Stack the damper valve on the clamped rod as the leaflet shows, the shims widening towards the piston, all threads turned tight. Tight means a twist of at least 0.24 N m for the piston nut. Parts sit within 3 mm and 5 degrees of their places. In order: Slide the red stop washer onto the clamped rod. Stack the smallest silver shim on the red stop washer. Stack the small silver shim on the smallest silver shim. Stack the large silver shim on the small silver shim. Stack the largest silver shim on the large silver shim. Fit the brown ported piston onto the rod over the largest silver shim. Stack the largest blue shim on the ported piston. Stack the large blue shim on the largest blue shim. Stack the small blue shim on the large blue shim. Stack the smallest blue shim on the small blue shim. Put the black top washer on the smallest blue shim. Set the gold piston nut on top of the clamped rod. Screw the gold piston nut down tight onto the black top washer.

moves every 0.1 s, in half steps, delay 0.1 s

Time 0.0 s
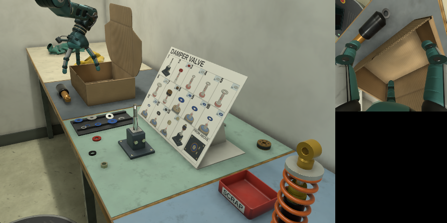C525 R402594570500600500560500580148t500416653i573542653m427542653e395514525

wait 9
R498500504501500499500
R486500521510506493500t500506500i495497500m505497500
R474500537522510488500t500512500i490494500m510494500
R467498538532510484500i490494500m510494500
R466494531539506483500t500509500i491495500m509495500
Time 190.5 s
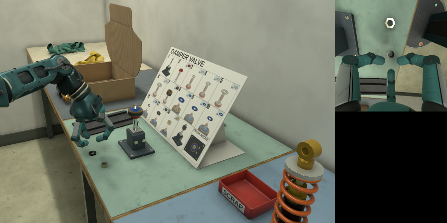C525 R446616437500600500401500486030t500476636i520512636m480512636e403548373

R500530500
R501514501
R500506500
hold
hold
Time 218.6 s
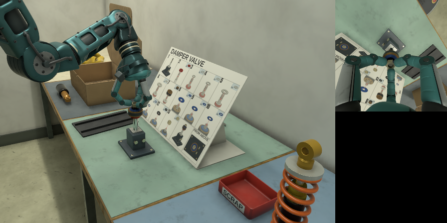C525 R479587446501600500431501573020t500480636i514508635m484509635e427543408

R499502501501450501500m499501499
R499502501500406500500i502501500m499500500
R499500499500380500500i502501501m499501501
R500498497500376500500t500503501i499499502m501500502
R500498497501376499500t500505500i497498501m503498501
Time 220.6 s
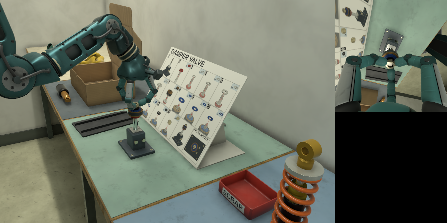C525 R479587446500600500409500460017t500482636i514508634m486508635e418547395

R497500500500614500500i492495495
R499500501500624500500t500506496i493496496m508496495
R500500500500626500500t500502499i498499499m503498499
R500498500499610499500t500499500i501500500m499500500
R500500500499528499500t500498500i502501500m499501500
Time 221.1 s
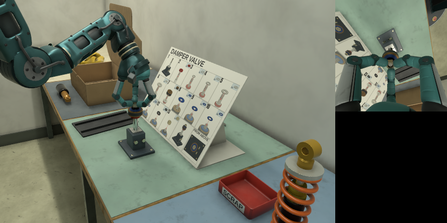C525 R479587446500600500416500554015t500483635i513507634m486508635e423545404

R500500500500436500500t500498500i502501500m498501500
R499500499500386500500
R499498496500376500500t500500501i503502503m501500502
R499498499500376500500t500502500i500500501m501499500
R501500501501390499500t500506498i495497498m506497497
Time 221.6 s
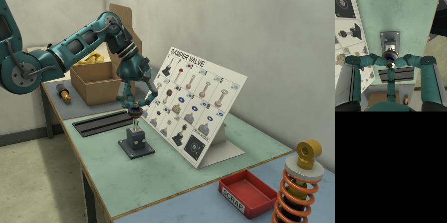C525 R479587446500600499400500493020t500480636i515509635m484509636e420547399

R501502501501474499500t500510494i490494493m510494492
R500502500500564500500t500509495i490494493m510494493
R497500500500614500500i492496496m509495495
R500500500500626500500t500506497i494496497m507496496
R500500500500626500500t500502499i498499499m502499499
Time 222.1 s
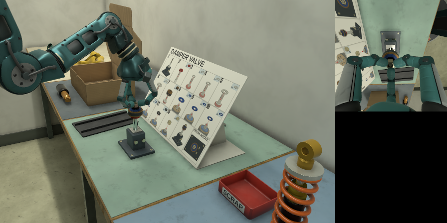C525 R479587446500600500401500514014t500483635i513507634m487508635e420547398

R500500500499610499500t500499500i501500500m500500499
R499502499499526499500t500498500i501501500m499501500
R499502499500434500500t500498500i502501500m498501500
R499500499500384500500t500498500i502501500m498501500
R500498497500374500500t500502500i500500501m500500501
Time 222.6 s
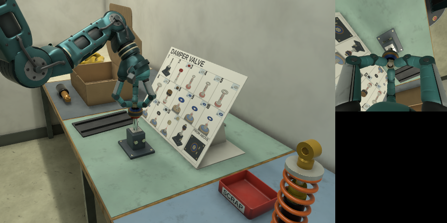C525 R479588447500600500407500536019t500481636i514508634m485509635e423545404

R501498499500374500500t500506498i495497498m506497498
R501500501501392499500t500510495i490494494m511494494
R500500503501474499500t500511494i489494493m511493492
R499500501501564499500
R499500501501614499500t500507496i493496495m509495494
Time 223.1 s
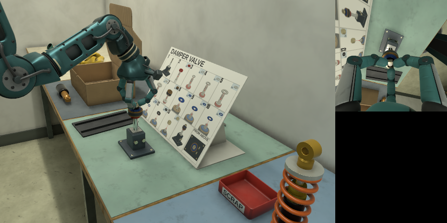C525 R479587446500600499404500472015t500483636i512507634m486508635e418547395

R499500501501624499500t500506496i494497496m507496495
R500500500500626500500t500502499i498499499m503499499
R500500500500608500500t500499500i501500500m499500500
R500500500499526499500t500498500i501501500
R500502500500436500500t500498500i502501500m498501500
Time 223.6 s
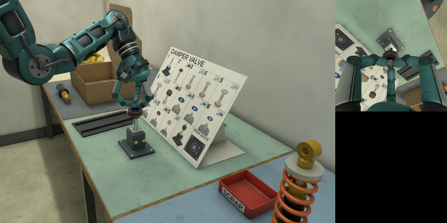C525 R479587446500600500424500565016t500482636i513507634m486508635e425544406

R499500499500386500500t500498500i502501500m498501500
R500498497500376500500t500501500i502501502m499501501
R501498499500374500500t500505498i497498499m504497498
R501500501501392499500t500509496i492495496m509495495
R500502503501474499500t500511494i489493493m512493492
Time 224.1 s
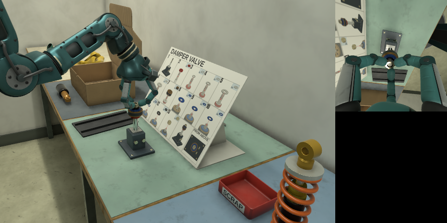C525 R479587446500600499404499471017t500482636i513508634m486508635e419547396

R499502501501564499500
R499502501500614500500t500507496i492495495m509495495
R499502501500626500500t500506497i493496496m507496496
R500502500500626500500t500502499i498499499m503499499
R500502500500618500500t500499500i501500500m499500500
